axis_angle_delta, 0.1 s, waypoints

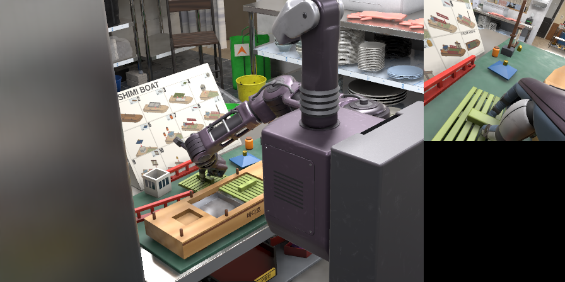R 632 -211 875, 43 3 -90, 7 -100 0, 4, tips 12 27 105, 13 49 106, 6 37 55, -8 34 50, -18 34 45. Base. Camera -531 721 1673, 70 -58 -42, -66 -75 -7

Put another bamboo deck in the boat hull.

position: -0.3 0.6 4.7; rotation: -0.10 0.00 1.00 0.5; gripper: 0.0; thumb: 0.2 0.9 -0.2; index: 0.1 -0.8 -0.3; middle: 0.0 0.0 0.0; ring: -0.1 0.1 0.0; little: 0.0 0.1 0.0
base: 0.0 0.0 0.0
